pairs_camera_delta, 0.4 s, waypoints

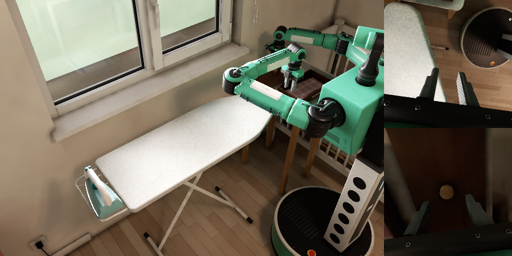R 538 -416 2288, 4 73 68, -60 -53 60, 60. L 512 -215 1881, 3 73 68, 59 53 -60, 32. Base. Camera 1356, -3 -73 -68

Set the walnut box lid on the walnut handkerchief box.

R: position x=+2 y=+42 z=+38 rotation rx=+0.1 ry=-0.1 rz=+0.0 | L: position x=+0 y=+0 z=+0 | base forward=+0 left=+0 turn_left=+0.0
